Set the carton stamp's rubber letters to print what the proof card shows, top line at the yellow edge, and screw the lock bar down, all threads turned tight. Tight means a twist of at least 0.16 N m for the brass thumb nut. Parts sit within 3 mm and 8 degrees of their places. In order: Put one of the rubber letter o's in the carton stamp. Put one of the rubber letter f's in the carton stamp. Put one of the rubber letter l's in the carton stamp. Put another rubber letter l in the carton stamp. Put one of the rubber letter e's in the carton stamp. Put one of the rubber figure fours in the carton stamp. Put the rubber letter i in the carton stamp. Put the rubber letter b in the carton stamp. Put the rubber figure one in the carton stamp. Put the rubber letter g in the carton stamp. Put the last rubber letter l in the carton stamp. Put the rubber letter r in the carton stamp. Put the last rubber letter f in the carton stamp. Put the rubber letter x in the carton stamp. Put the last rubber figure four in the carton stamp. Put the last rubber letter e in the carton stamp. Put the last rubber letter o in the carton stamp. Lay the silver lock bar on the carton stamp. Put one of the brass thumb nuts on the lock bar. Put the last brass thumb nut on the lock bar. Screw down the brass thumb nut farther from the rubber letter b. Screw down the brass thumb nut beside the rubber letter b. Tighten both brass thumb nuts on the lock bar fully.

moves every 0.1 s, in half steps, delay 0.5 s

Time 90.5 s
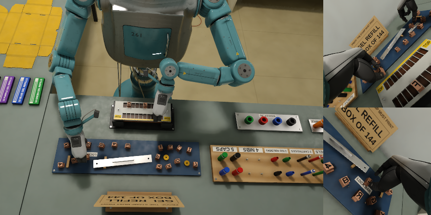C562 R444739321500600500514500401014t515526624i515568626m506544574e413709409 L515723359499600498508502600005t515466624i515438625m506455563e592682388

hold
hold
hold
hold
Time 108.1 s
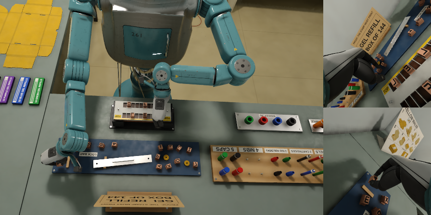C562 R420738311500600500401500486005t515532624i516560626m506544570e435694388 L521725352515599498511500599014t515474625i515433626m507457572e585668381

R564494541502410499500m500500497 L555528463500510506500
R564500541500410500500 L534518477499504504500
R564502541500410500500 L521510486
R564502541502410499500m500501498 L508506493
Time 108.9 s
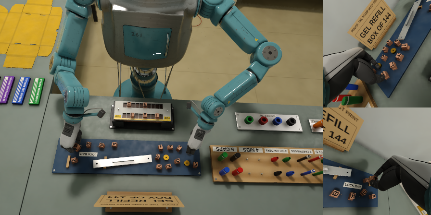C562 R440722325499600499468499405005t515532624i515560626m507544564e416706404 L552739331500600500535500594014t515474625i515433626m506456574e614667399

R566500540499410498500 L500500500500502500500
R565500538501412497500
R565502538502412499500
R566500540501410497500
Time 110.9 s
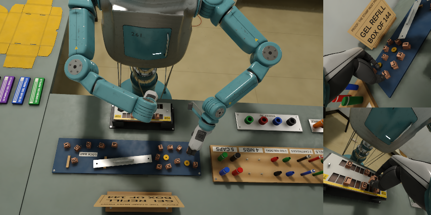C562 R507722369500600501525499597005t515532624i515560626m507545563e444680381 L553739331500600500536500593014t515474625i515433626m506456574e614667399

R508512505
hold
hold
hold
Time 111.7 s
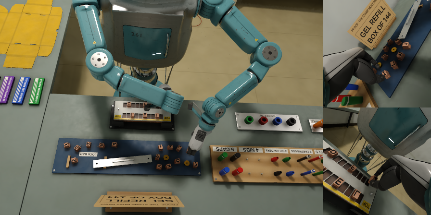C562 R521725377500600501500499600005t515532624i515560626m507545563e462671381 L553739331500600500536500593014t515474625i515433626m506456574e614668399

R500506500
R500510500
R501510502
R501510502
R500510500
R500512500
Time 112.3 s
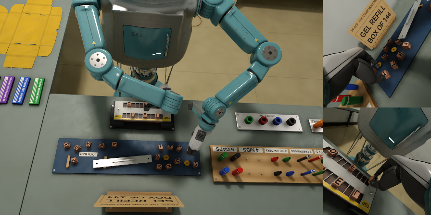C562 R521726377502600501500499600005t515532624i515560626m507545563e461671381 L553739331500600500536500593014t515474625i515433626m506456574e614667399

R500512500
R500510500
R499510498
R500510500
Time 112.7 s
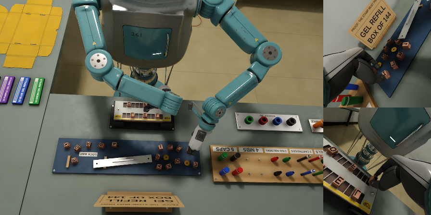C562 R521728378502600502500498600005t515532624i515560626m507545563e461672381 L553739331500600500536500593014t515474625i515433626m506456574e614667399

R500512500
R500512500
R500508500
hold
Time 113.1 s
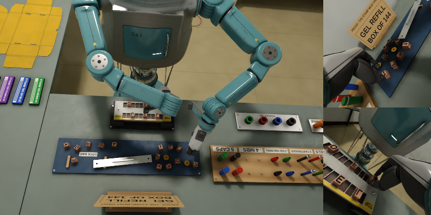C562 R521730378502600502500498600005t515532624i515560626m507545563e462674382 L553739331500600500536500593014t515474625i515433626m506456574e614667399

hold
hold
R500502500t500504499i501495499 L500508500
Rt500501500i500499500 L500518500
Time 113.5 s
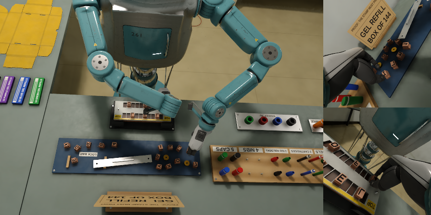C562 R521732378502600502500498600005t515532624i515560626m507545563e462675382 L553739331500600500536500593014t515474625i515433626m506456574e614668399

Rt500499500i500501500 L500526500
Rt500498500i500502500 L500530500t500496500i500503500
R500498500t500498500i499503500 L498528501t500494500i500505500
R500494500t500501500i500499500 L500520500i500505500
R500486500t500496500i499505500m500500501 L500510500t500495500i500506500
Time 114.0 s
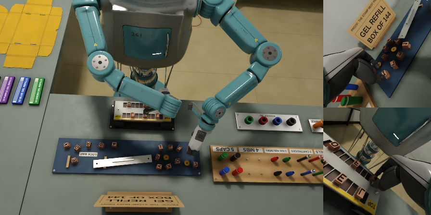C562 R521733378502600502500498600006t515532624i516560626m507545563e462675382 L553740331500600500536500593014t515474625i515433626m506456574e614668399

R500476500t500497500m500500502 Lt500495500i500506500
R494464496m500499507 Lt500498499i500503499
R483460489500506500500i500502500m500499505 L500500500t501494498i501506498m500500498
R460474472500522500500m500499507e443484484 L500488500t501492497i501508497m500500497
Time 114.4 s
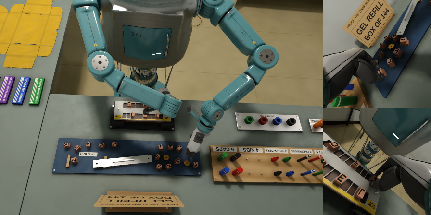C562 R521732378502600502500498600009t515529624i515563626m507545563e462675382 L553746331500600500536500593009t515470625i516436626m506456574e613671399

R437488455500540500500m499500505 L500470500
R423498447500556500500m499500505 L498438501500498500500t501491498i501508498m500500497
R421500446500566500500m500500502 L492414507500494500500m500500497e513456502
R420500444500570500500m500500502 L467404527500486500500m500500497
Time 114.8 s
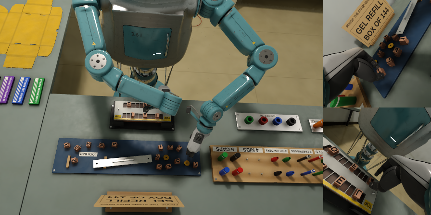C562 R520727377502600501500499600014t515527624i515567626m507544567e461673381 L553747331500600500536500593006t515468625i515438626m506456574e612672399

R420500444501572502500 L439414550500478500500
R420502444501570502500e401498521 L416446567500474500500m500500497
R420506444500570500500e407496525 L403478578500474500500
R420512444500570500500e413498530 L395496585500474500500
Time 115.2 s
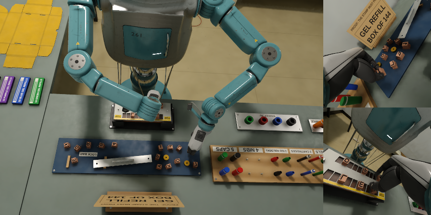C562 R507724368502600500532499595014t515527624i515568626m506543573e445671379 L553738331500600500535501594005t515467624i515439626m506456571e614669399

R421518446500570500500 L397500584500474500500m500500497
R423526447500570500500 L410500575500478500500e408524451
R426532448500570500500 L424502561500484500500e414518461
R431538451501566502500 L446508545500490500500m500499498e434516475
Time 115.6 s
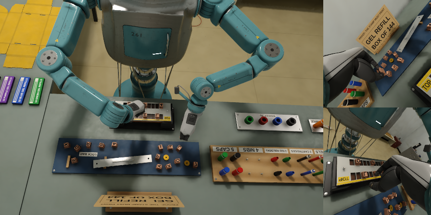C562 R490724356501600500575499566014t515527624i515568626m506543574e422672381 L539723342500600499520501598005t515467625i515439626m506456568e612663397

R437542455501560502500 L464512530
R448538462500544500500 L482514515
R457532471500528500500 L492512507
R472520481498514501500 L497508503
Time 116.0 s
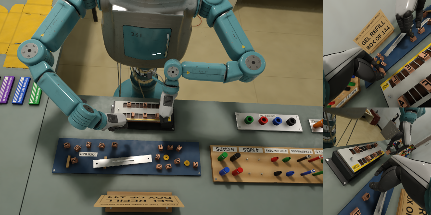C562 R474729344501600500598499520014t515527624i515568626m506543574e405673388 L519723358500600498503502600005t515467625i515439626m506456565e596668386

R483512489
R494506494
R499502498500500500500
hold
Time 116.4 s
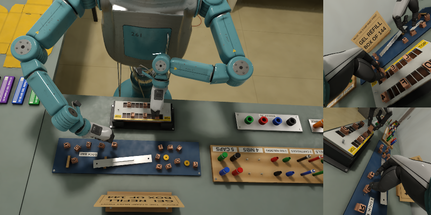C562 R461737335501600500598499482014t515527624i515568626m506543574e398675394 L512725364500600498500502600005t515467625i515439626m506455563e585671382

hold
hold
L501502497499498498500
L501504497501498497500
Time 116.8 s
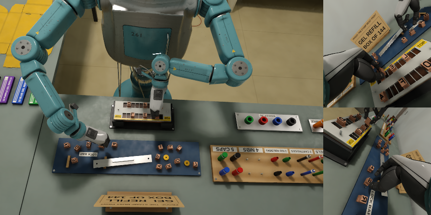C562 R458739333500600500598500478014t515527624i515568626m506543574e397676395 L512726364500600498500502600005t515467625i515439626m506455563e585672382

L500506500
L500508500
L502510499
L502510499
L500510500
L500510500
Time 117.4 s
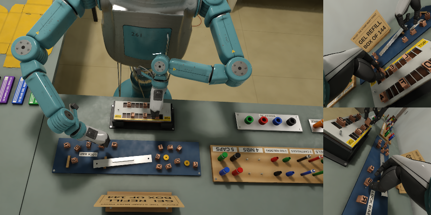C562 R458739333500600500598500478014t515527624i515568626m506543574e397676395 L512726364501600499499501600005t515467625i515439626m506455563e584672382

L500510500
L500510500
L500510500
L500510500
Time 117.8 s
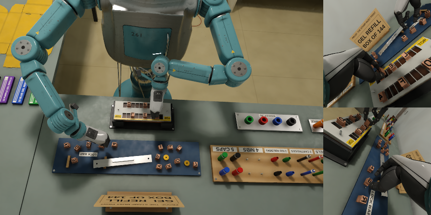C562 R458739333500600500598500478014t515527624i515568626m506543574e397676395 L512728364501600499499501600005t515467625i515439626m506455563e584673382

L500510500
L500512500
L500510500
L500504500
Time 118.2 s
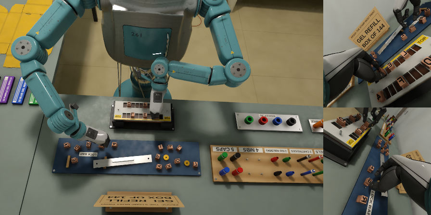C562 R458739333500600500598500478014t515527624i515568626m506543574e397676395 L512730364501600499499501600005t515467625i515439626m506455563e584674383

Lt500492497
hold
hold
R500508500 L500502500t500496499i501504499
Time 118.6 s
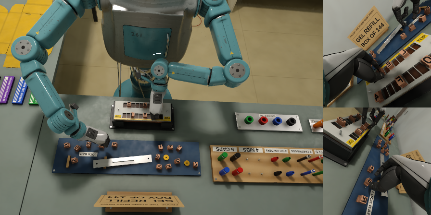C562 R458739333500600500598500478014t515527624i515568626m506543574e397676395 L512732364501600499499501600005t515467625i515439626m506455563e584675383

R503518501 Lt500500501i500500501
R503526501 Lt500501500i500499500
R501530502t500503500i500495499 Lt500501500i499498500
R500526500t500505500i501493499 L500500500t500502500i499498499
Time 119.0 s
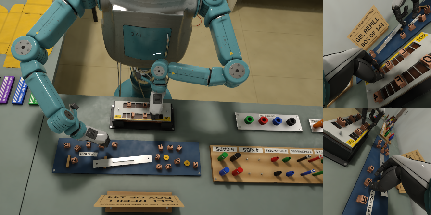C562 R458739333500600500598500478014t515527624i515568626m506543574e397676395 L512733364501600499499501600006t515467624i515439626m506455563e584676383

R500520500 L500494500t500499500i500501500
Rt500504500i500495500 L500484500t501504500i500495500m500500501
R500504500t500502500i500498500 L501474497t501505500m500499503e500480494
Rt500503499i500498499m500500499 L505464490499498498500t500504500m500501506
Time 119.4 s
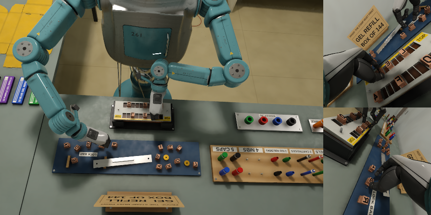C562 R458742333500600500598500478014t515527624i515568626m506543574e398678395 L512733364501600499499501600007t515468625i515438626m506455563e584676383

R500498500t501507498i501494498m500500497 L508462474500494500500m500503506
R500488500 L517482441500484500500m500502506
R500472500500498500500t500507498i501493498m500500497e493480498 L527510409503476501500m500500505
R500446500500490500500m500500497 L532538395503470501500
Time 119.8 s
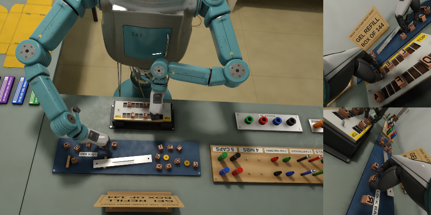C562 R458747333500600500598500478007t515531624i516562625m506543574e399680395 L512731364501600499499501600009t515470625i515436626m506455563e584675383

R501424504500480500500m500500497 L531552399501470502500m500500502e487516500
R508420516500456500500m500500497 L524554421498476501500m500500502
R515426531500432500500m500500497 L517546443498482501500
R525442546502418499500 L511534466498490501500
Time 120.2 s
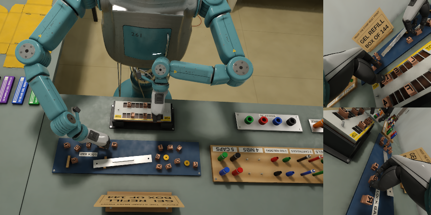C562 R458746333500600500598500478005t515532624i516561625m506544572e399680395 L514725358501600499494501600014t515474625i515432626m506457570e585671382

R533458560502414499500m500500497e537482472 L506520481
R536478570502414499500e536488476 L503508490
R538492576502416499500m500500497e539496477 L501504497500500500500
R540500575503416501500e543502478
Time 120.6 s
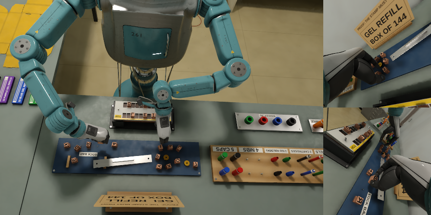C562 R459732335500600499600500494005t515532624i516561625m506544569e398673393 L520734338500600501474500596015t515474625i515432626m506457574e583674382

R540500575503416501500e546502479
R539500573502416499500m500501499e548502480
R537500572502420499500e547502483 L500498500
R532502565501432502500e545502484
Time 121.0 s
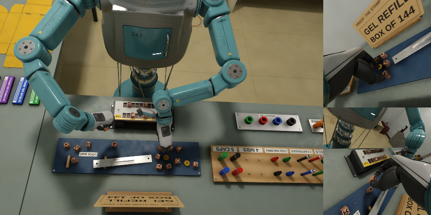C562 R465722347501600500585499552005t515532624i516561625m506544565e405670388 L522739332500600500469500595015t515474625i515432626m506456574e581676382

R529504556501448502500
R522508543502470499500
R516512532502486499500
R509514520
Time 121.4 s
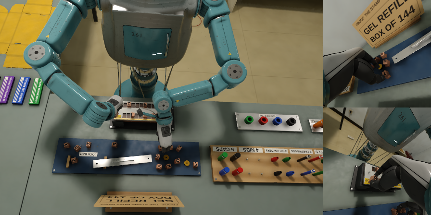C562 R473722362501600501540499592005t515532624i516561625m506544563e414670383 L522739332500600500469500595015t515474625i515432626m506456574e581676382

R506512511
hold
hold
hold
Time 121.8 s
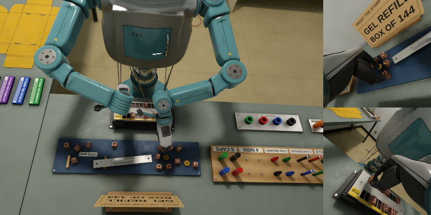C562 R479723374500600501502499600006t515532624i516561625m506545563e421671381 L522739333500600500469500595015t515474625i515432626m506456574e581676382

hold
hold
R500502500
R500502500499504498500
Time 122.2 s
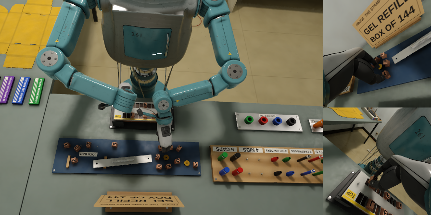C562 R481725377500600502500498600006t515532624i516561625m506545563e422673381 L522739333500600500469500595015t515474625i515432626m506456574e581676382

R498506501499504496500
R498508501
R500510500
R502510499
R500510500
R500510500
R500510500
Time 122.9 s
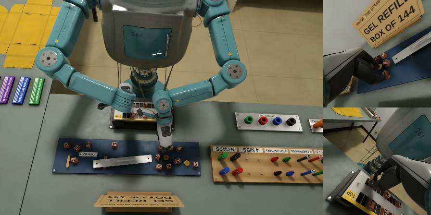C562 R480726377501600501502499600006t515532624i516561625m506545563e421673382 L522739333500600500469500595015t515474625i515432626m506456574e581676382

R500510500
R500512500
R500512500
R500510500
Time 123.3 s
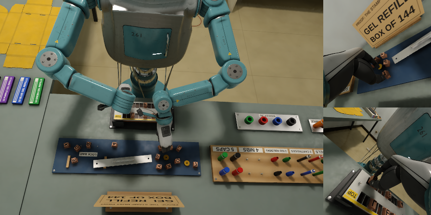C562 R481728377502600501502499600006t515532624i516561625m506545563e421674382 L522739333500600500469500595015t515474625i515432626m506456574e581676382

R500510500
R500508500
hold
hold
